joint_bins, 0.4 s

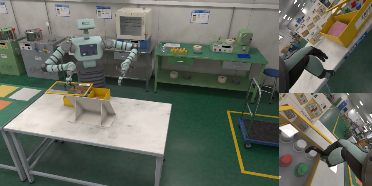R joints 26 56 -45 137 72 -138 150, 353 -258 192, 0 0 -100, 80 -60 0, 0, tips 13 37 102, 18 42 104, 7 42 103. L joints 33 80 -62 117 65 -34 27, 387 277 141, 0 0 -100, -78 62 0, 40, tips 12 -13 104, 18 -66 105, 3 -66 105. Torso joints 370. Base. Camera 2422 -199 1232, -82 28 -50, 32 95 1

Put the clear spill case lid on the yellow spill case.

151 90 110 111 160 75 174 0 128 128 128 128 128 128 128 128 128 128 128 128 128 128 128 128 127 128 128 128 128 128 128 128 128 128 128 128 128 128
